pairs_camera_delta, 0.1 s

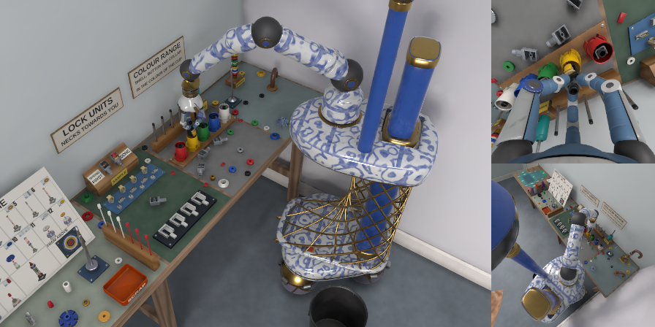R -211 -151 1869, -7 70 71, -100 -10 -1, 12, tips 0 -14 146, 12 7 145, -13 6 145. Base. Camera 1376, 0 -69 -72

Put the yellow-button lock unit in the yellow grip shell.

position x=+0 y=+2 z=+2 grip=-12 thumb thumb_x=+0 thumb_y=+5 thumb_z=-2 index index_x=-2 index_y=-1 index_z=-1 middle middle_x=+4 middle_y=-5 middle_z=-2 | base forward=+0 left=+0 turn_left=+0.0
